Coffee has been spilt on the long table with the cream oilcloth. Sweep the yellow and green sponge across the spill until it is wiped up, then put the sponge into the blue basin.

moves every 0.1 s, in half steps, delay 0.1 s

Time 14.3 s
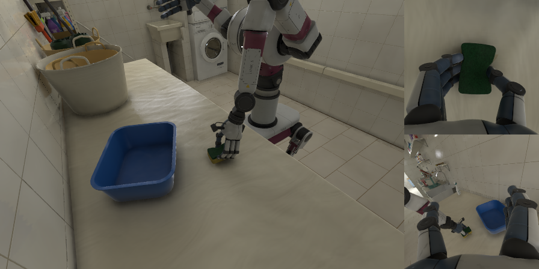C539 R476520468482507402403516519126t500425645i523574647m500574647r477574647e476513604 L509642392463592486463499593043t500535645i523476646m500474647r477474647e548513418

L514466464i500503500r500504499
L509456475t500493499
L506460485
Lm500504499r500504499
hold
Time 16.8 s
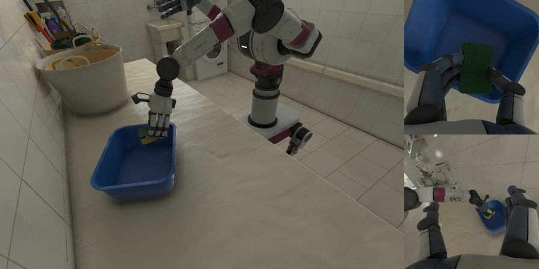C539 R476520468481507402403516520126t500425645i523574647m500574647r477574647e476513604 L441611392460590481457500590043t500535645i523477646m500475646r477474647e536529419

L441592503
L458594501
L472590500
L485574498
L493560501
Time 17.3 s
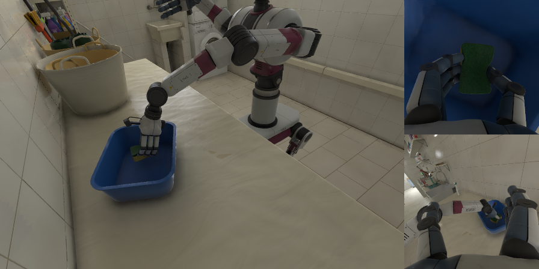C539 R476520468481507402403516519126t500425645i523574647m500574647r477574647e476513604 L430634393460590481457500590043t500535645i523477646m500475646r477474647e525552424

L497544498
L498532499
L500516500
hold
L500500500
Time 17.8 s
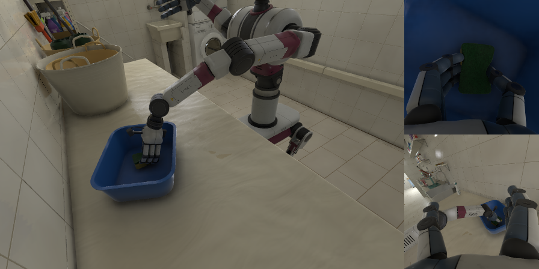C539 R476520468481507402403516519126t500425645i523574647m500574647r477574647e476513604 L430641393459589480457500590043t500535645i523477646m500475646r477474647e524558424

hold
hold
L500498500t500496500i500499500m500501500r500501500
L500496500t500505501i500489502m500490501r500491501
L500496500t500514501i500477501m500479501r500479501
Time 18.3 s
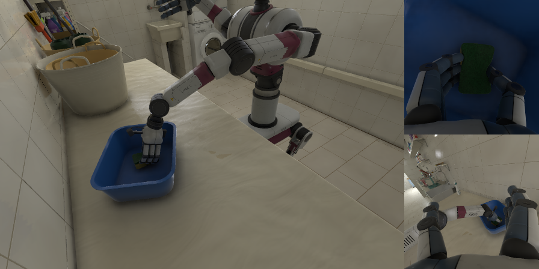C539 R476520468481507402403516519126t500425645i523574647m500574647r477574647e476513604 L430640393459589480457500590047t500537645i523473647m500472647r477472647e524558424

L500494500t500516500i500476500m500477500r500477500
L500488500t500515499i500481499m500482499r500481499
L500476500t500508499i500491499m500491499r500491499
L503458499r500497499
L506438501
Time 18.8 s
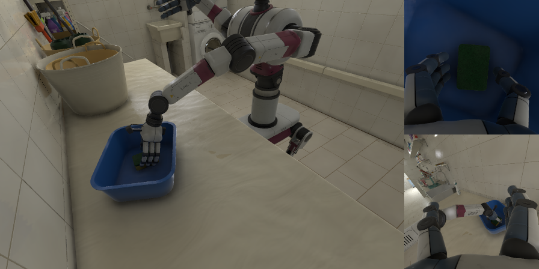C539 R476520468482507402403516519126t500425645i523574647m500574647r477574647e475513604 L430635393459589480456500590086t500553645i523449647m500449647r477449647e525553424

L512422507e520432489
L517410510
L524406511499500502500
L532410516
L542414519499500502500
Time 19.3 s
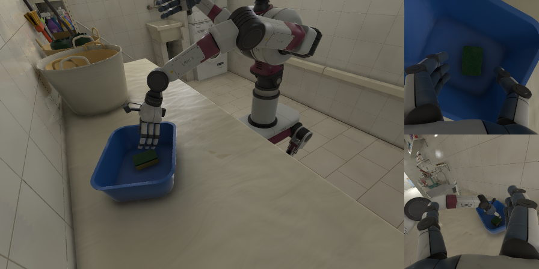C539 R476520468482507402403516519126t500425645i523574647m500574647r477574647e475513604 L435613396458589480456500590086t500553645i523449647m500449647r477449647e532532423

L549418523498500503500
L552426525498500503500
L552438525498500503500e555424508
L545456521e544444507
L532470516
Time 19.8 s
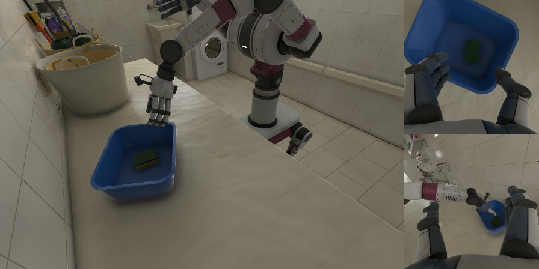C539 R476520468482507402403516519126t500425645i523574647m500574647r477574647e475513604 L448595402455587478456500590086t500553645i523449647m500449647r477449647e545510426

L518482508
hold
hold
hold
hold
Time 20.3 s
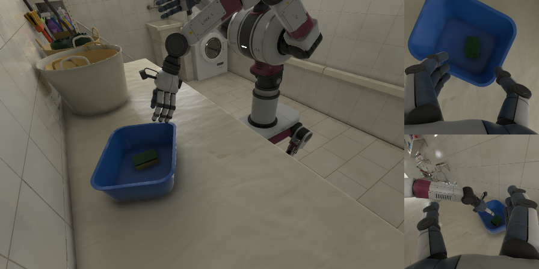C539 R476520468481507402403516519126t500425645i523574647m500574647r477574647e475513604 L450593403456587478456500590086t500553645i523449647m500449647r477449647e547507426

hold
hold
hold
hold
hold
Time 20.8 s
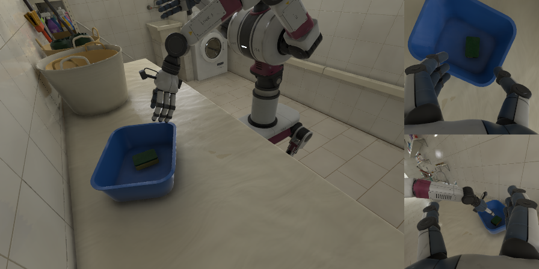C539 R476520468481507402403516519126t500425645i523574647m500574647r477574647e476513604 L450593403456587478456500590086t500553645i523449647m500449647r477449647e547507426

hold
hold
hold
hold
hold
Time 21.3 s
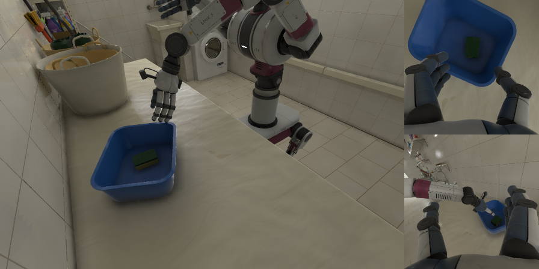C539 R476520468481507402403516519126t500425645i523574647m500574647r477574647e476513604 L450593403456587478456500590086t500553645i523449647m500449647r477449647e547507426

hold
hold
hold
hold
hold
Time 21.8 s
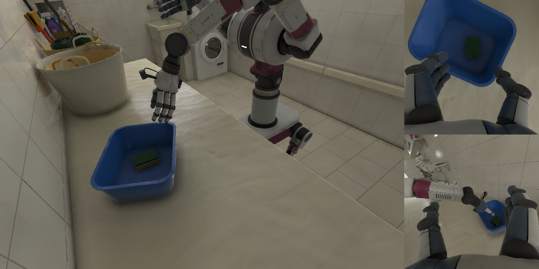C539 R476520468481507402403516519126t500425645i523574647m500574647r477574647e476513604 L450593403456587478456500590086t500553645i523449647m500449647r477449647e547507426

done
